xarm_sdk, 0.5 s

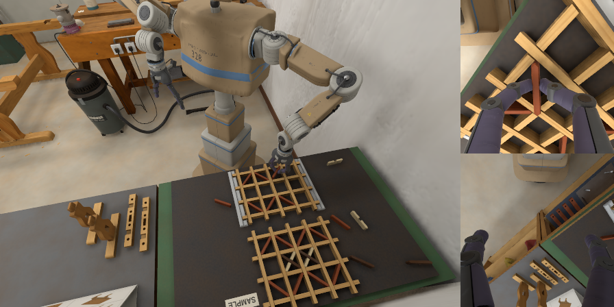R 344 -24 339, 0 0 -100, 0 100 0, 126, tips 0 -74 146, 0 74 147. L 232 461 56, 1 -4 -100, 0 100 -4, 3, tips 0 9 145, 0 -11 146. Base. Camera 777 600 881, -49 -37 -79, -56 83 -4
right.set_servo_cartesian([344.4, -23.7, 338.8, -179.9, 0.0, -180.0])
right.set_gripper_position(850)
right.move_thumb(0.0, -74.4, 146.1)
right.move_index(0.0, 73.6, 146.7)
left.set_servo_cartesian([231.5, 461.5, 56.2, -177.4, 0.3, 180.0])
left.set_gripper_position(19)
left.move_thumb(0.0, 8.7, 144.6)
left.move_index(0.0, -10.7, 145.6)
base.move(0.0, 0.0, 0.0)

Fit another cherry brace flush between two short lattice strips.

right.set_servo_cartesian([345.0, -23.7, 338.5, -179.9, 0.0, -180.0])
left.set_servo_cartesian([232.0, 461.7, 57.7, -177.3, 0.3, 179.5])
left.set_gripper_position(84)
left.move_thumb(0.0, 14.3, 145.1)
left.move_index(0.0, -16.7, 146.0)
base.move(-0.2, 0.1, 0.0)
